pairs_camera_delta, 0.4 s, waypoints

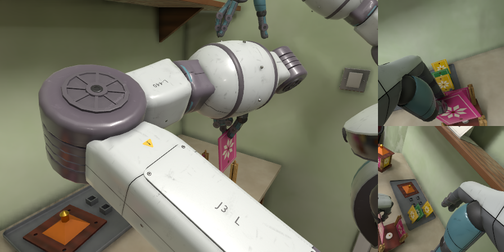R 174 -303 821, -4 93 37, -100 -2 -6, 119, tips 21 -14 152, 30 130 154, 6 130 155. L 116 18 763, -1 83 56, 91 23 -34, 0, tips 21 -49 153, 25 -66 155, 9 -55 78. Base. Camera 1411, 4 -93 -37

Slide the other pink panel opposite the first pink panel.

R: position x=+0 y=+0 z=+0 thumb thumb_x=+0 thumb_y=+0 thumb_z=+0 index index_x=+0 index_y=+0 index_z=+0 | L: position x=+0 y=+7 z=+3 rotation rx=+0.2 ry=-1.1 rz=+0.7 thumb thumb_x=+1 thumb_y=-12 thumb_z=-4 index index_x=+2 index_y=+12 index_z=-4 middle middle_x=+0 middle_y=+1 middle_z=+1 | base forward=+0 left=+0 turn_left=+0.0
